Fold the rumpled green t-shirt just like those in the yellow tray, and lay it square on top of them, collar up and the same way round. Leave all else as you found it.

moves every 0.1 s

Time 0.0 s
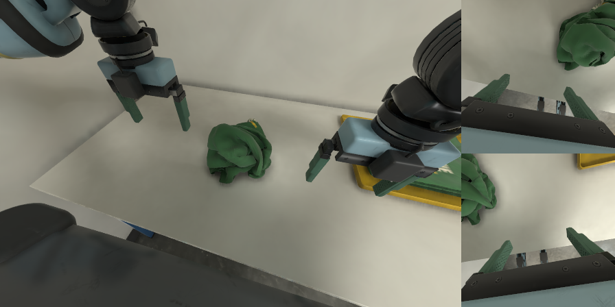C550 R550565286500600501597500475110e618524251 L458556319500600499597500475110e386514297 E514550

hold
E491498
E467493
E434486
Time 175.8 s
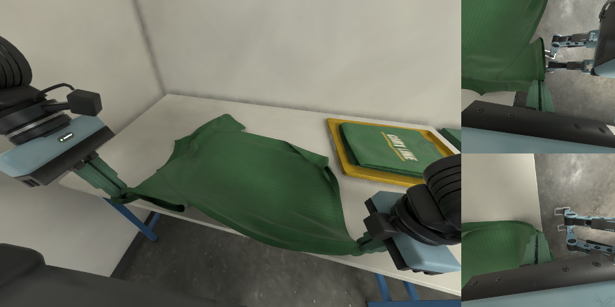C545 R567592272501600501485501401003e634556238 L446563287534593486479493402002e360534269 E509546

hold
R501502504499501501500
R500500500
hold
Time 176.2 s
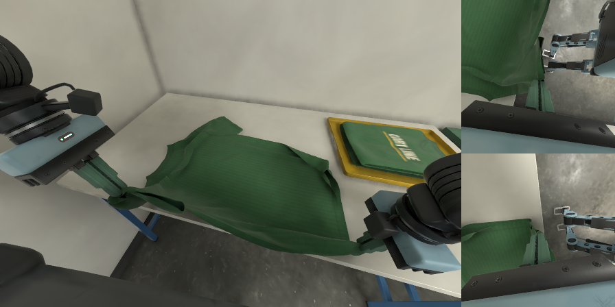C546 R567593272500600500484500401003e634556236 L446563287534593485479492403002e360534266 E509546

hold
hold
hold
hold
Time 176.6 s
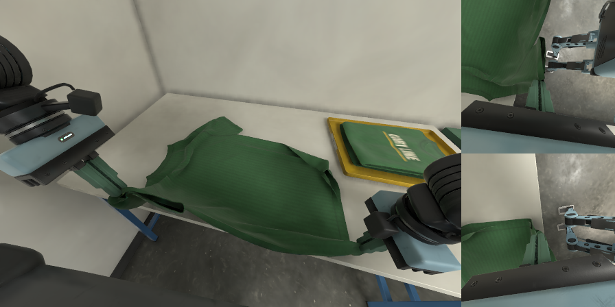C546 R567593272500600500484500401003e634556236 L446563287534593485479492403002e360533266 E509546

hold
hold
hold
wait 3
R501500501 L501500504
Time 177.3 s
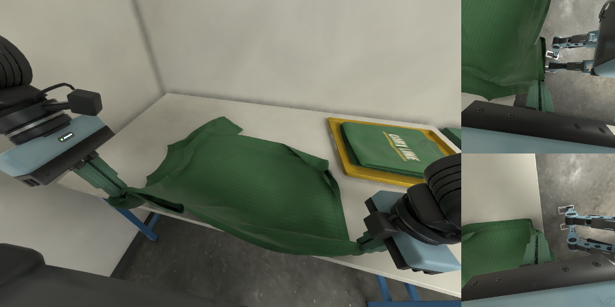C546 R567593272500600500484500401003e634556236 L446563287534593485479492403002e360534266 E509546

R501500502499501500500 L502500507500500501500
R501500504 L503501510
R501499504499501500500 L503501511501501501500
R502499504499501500500 L503500512501501501500
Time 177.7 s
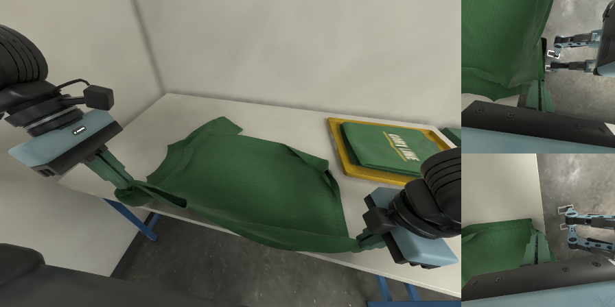C546 R568592274500600498483498402003e633556237 L448563292532593485478492403002e362533270 E509546

R502499504499501500500 L503500513
R502500505498501500500 L503501514500500502500
R502500505498502500500 L504502515
R502500505498502500500 L505502516501501502500
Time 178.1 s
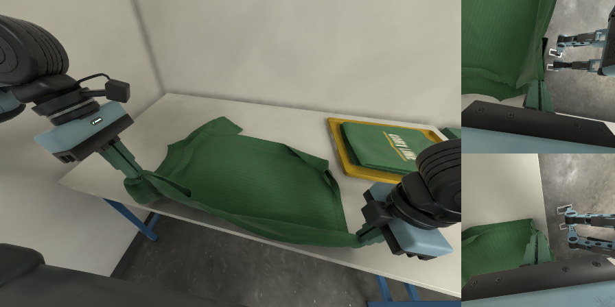C546 R569592276499600496480496402003e633556238 L449563298530594485478492403002e365533274 E509546

R502500506 L504502517501501502500
R502500507499502501500 L504502518501501502500
R503500506498502501500 L505502518501501502500
R503501506497501500500 L505503518500500503500e511496512
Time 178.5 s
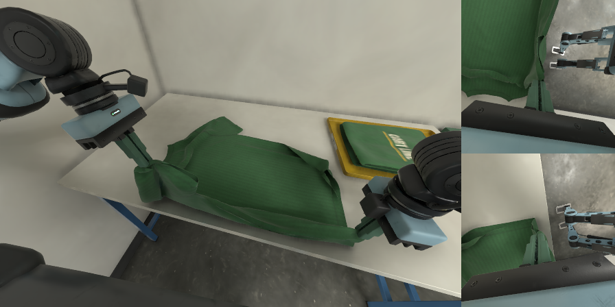C546 R570592278498600493478493403003e632556239 L451564306527595486477492403002e370532280 E509546

R502501507497500500500e499496505 L505504519500500503500e512495513
R502501507497500501500e499493504 L505505519500500503500
R503502507497500501500e499495503 L505507519500500504500
R503504507497500501500e498498504 L505509520500501504500
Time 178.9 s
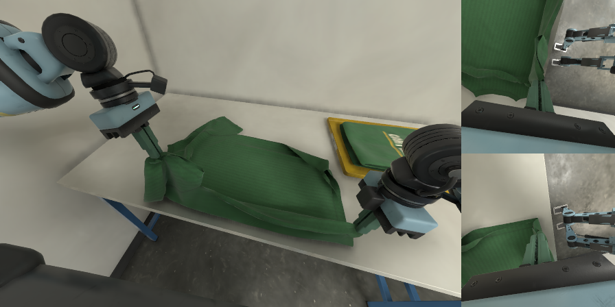C546 R571593282497599488479487403003e632555241 L454567315521597485477490403002e376531286 E509546

R503503508497500501500 L506509520500501504500
R503504508496500501500 L506511520500500504500
R502504507496500501500 L505511519499500504500
R502504507496500500500 L505511519499500504500
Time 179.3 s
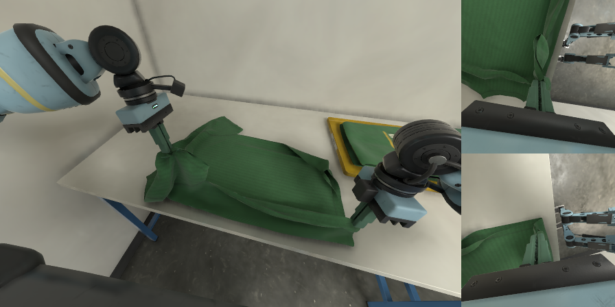C546 R572595285496598482479482404003e630555243 L456572323515597483477487403002e383532292 E509546

R503504507497500500500e498497505 L505511518500500504500
R502505506497500501500e499496503 L505513517499501504500
R502504506497500501500e498497504 L505513516498501504500
R502505506496500501500e497498506 L504514516498500503500
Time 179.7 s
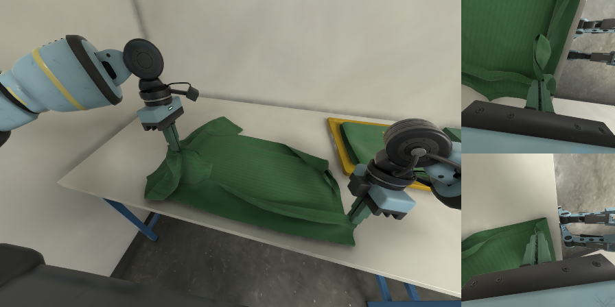C546 R573597288495597477479476405003e629554245 L458578331509598481477484404002e390533297 E509546

R502505505496500501500e497501505 L504515516498500503500
R502505505497501500500 L504515515497500504500
R502505505497500500500 L504515514497501504500
R502505504497500501500 L504516513498501503500
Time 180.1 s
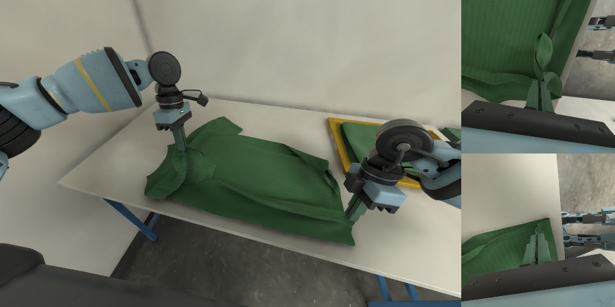C546 R574599290494596472479471407003e628555247 L460584338504597476477478405002e398535301 E509546

R502505505497500501500e498498504 L504516513498500503500
R502505504497500501500e498495505 L503516512498500503500
R501505504497500501500e498495505 L503516511498501503500
R501505504497500500500e497499505 L503515509498501503500
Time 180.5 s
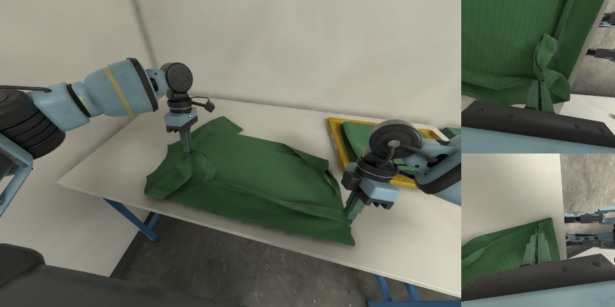C546 R574601292493594467480466408003e627554249 L462591343499596473478473406002e405538304 E509546

R501505504497500500500 L502514508497500503500
R502505503497500501500 L502514507497500503500
R501505503497500501500 L502514507497500502500
R501504503 L502513506497500502500
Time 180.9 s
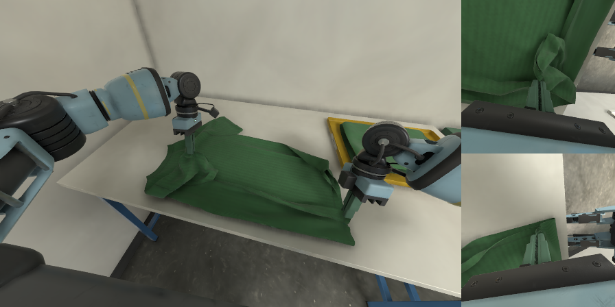C546 R575604294492592463480462410003e626555251 L462598346496595468479468408002e412541307 E509546

R501504502498500500500e498496504 L501512505498500502500
R501504502497500500500e498495504 L501511504498501502500
R500504502498500501500e499497502 L501510504498500502500
R501504501498500501500 L501509504498500502500
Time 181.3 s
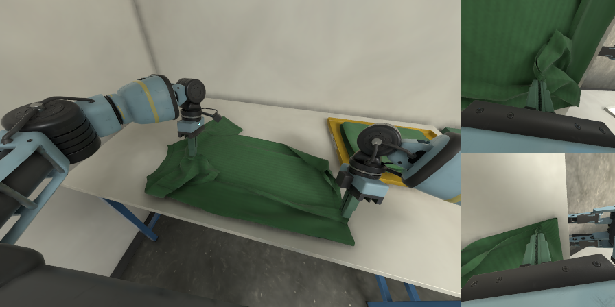C546 R575606294491591460480459411003e625554253 L463603348493593465480464409002e418544308 E509546

R501503501 L501508503
L501505501499500501500
hold
hold
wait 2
